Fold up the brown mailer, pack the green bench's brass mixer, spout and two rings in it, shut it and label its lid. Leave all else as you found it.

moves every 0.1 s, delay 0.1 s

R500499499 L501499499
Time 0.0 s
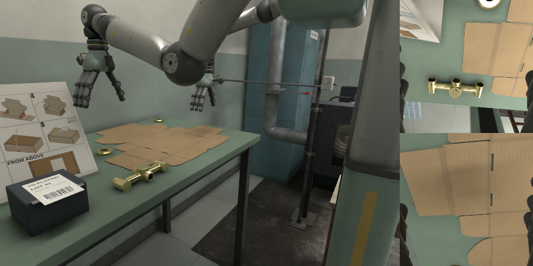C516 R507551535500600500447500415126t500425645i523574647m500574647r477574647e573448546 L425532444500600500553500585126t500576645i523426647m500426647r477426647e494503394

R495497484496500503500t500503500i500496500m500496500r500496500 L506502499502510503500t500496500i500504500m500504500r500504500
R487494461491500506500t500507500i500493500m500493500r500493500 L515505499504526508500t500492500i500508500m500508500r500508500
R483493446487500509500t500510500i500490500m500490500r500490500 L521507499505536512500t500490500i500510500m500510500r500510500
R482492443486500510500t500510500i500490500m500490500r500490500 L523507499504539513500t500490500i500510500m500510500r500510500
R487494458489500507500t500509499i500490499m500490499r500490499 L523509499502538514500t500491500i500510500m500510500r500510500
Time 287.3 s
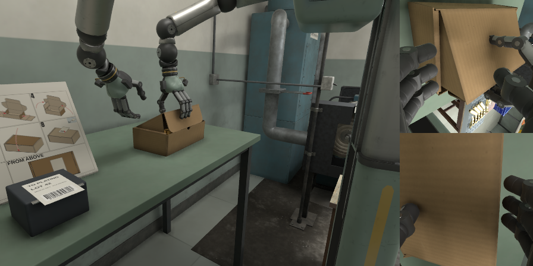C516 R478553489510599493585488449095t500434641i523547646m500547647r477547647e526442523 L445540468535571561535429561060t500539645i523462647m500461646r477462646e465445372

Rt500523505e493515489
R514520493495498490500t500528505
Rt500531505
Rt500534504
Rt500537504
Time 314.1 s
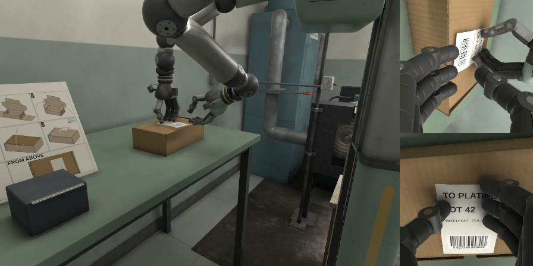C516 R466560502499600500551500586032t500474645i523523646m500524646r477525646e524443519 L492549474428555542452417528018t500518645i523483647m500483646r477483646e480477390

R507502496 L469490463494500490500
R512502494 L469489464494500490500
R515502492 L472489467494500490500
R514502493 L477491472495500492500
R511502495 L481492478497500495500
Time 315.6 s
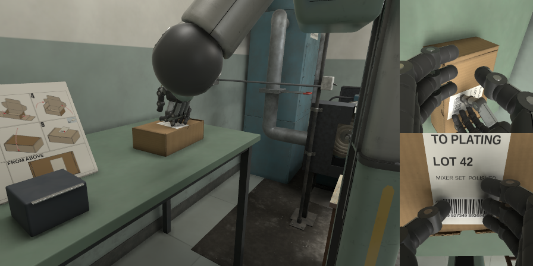C516 R478560495499600501551500586033t500474645i523524646m500525646r477525646e528442525 L472543449445577532434436539018t500518645i523483647m500483646r477483646e499502342

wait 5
L502500500
hold
hold
R504495499
R505486500
R506480506i500501500m500501500
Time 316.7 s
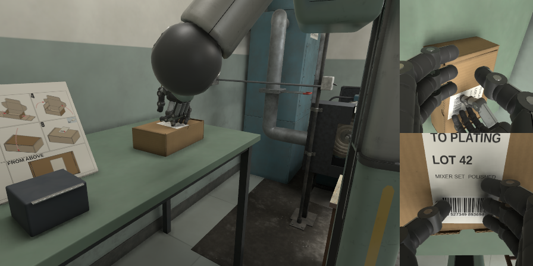C516 R479558495500600500551500586034t500473645i523525647m500525646r477525646e529440526 L472543449445577532434436539018t500518645i523483647m500483646r477483646e499502342

R511478514
R518478523
R523478531
R526478535
R526478535
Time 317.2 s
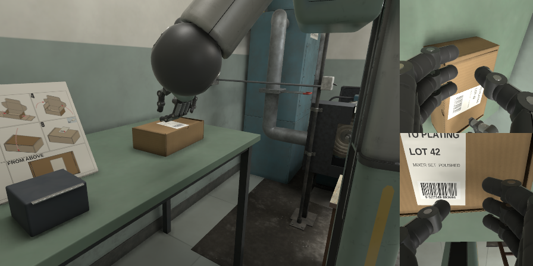C516 R487547506500600500551500586034t500473645i523525647m500525646r477525646e541431539 L472543449445577532434436539018t500518645i523483647m500483646r477483646e499502342

R526479534e534491522
R524480532e535494520 Le501501501
R515487519
R506495505
hold
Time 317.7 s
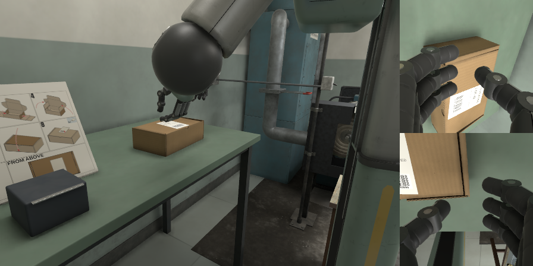C516 R497539522500600500551500586034t500473645i523525647m500525646r477525646e555427547 L473543449445577532434436539018t500518645i523483647m500483646r477483646e499502342

hold
hold
L501499499
R501499499
hold
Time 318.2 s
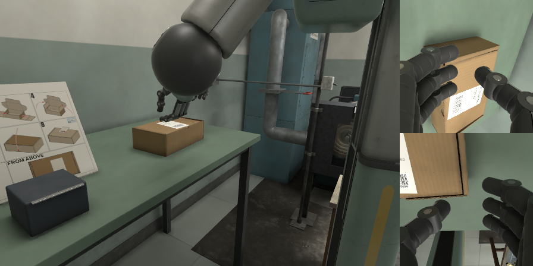C516 R497538522500600500551500586034t500473645i523525647m500525646r477525646e554427547 L472543449445577532434436539018t500518645i523483647m500483646r477483646e499502342

hold
R501496499t500498500i500502500m500502500r500502500 L501494497t500502500i500498500m500498500r500498500
R504492500t500495500i500505500m500505500r500505500 L502488494t500506500i500495500m500495500r500495500
R507487501t500491500i500508500m500508500r500508500 L504482492t500509500i500491500m500492500r500491500
R509483502t500489500i500510500m500510500r500510500 L505478490t500511500i500489500m500490500r500489500
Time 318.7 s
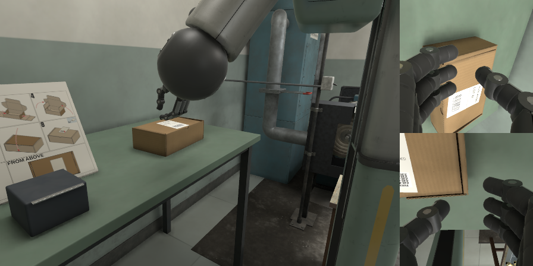C516 R498536522500600500551500586040t500471645i523528647m500528646r477528646e556426548 L473539448445577532434436539023t500521645i523480647m500480646r477480646e505506341

R509481502t500488500i500512500m500511500r500512500 L504475489t500512500i500488500m500489500r500488500
R509483501t500489500i500511500m500510500r500511500 L503476489t500512500i500488500m500488500r500488500
R507486501m500507500 L502480490t500511500i500490500m500489500r500490500
R505489501 L502484492m500493500
R504491500 L501489495
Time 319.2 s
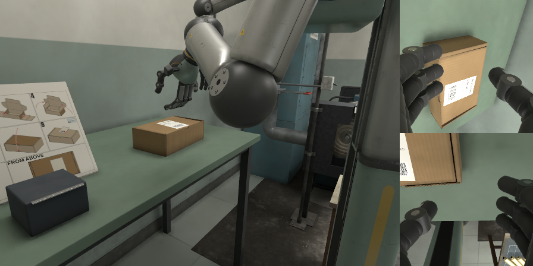C516 R502528523500600500551500586067t500457645i523542647m500542646r477542646e562422550 L475528443445577532433436539054t500537645i523464647m500464647r477464646e523515344

R502494499 L501493496
R501497499
L501498498
R501499499
hold
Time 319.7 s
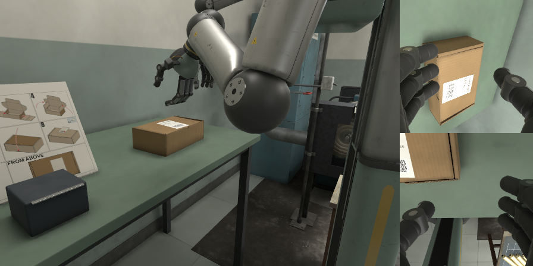C516 R502526524500600500551500586069t500456645i523543647m500542646r477543646e563421550 L475525441445577532434436539059t500539645i523462647m500462647r477462646e525516344

hold
hold
hold
hold
hold
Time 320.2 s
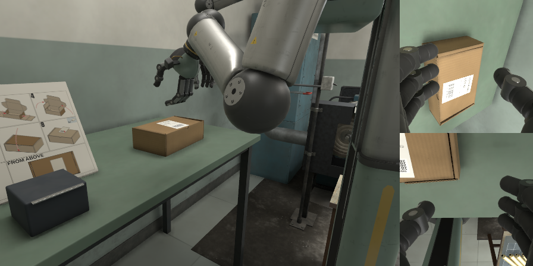C516 R503526524500600500551500586069t500456645i523543647m500542646r477543646e563421550 L475525442445577532434436539059t500539645i523462647m500462647r477462646e525516344

hold
hold
hold
hold
hold
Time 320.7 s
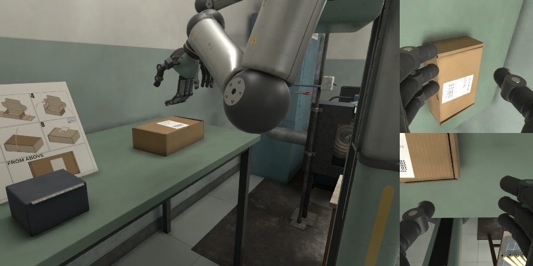C516 R503526524500600500551500586069t500456645i523543647m500542646r477543646e563421550 L475525442445577532434436539059t500539645i523462647m500462647r477462646e525516344

done
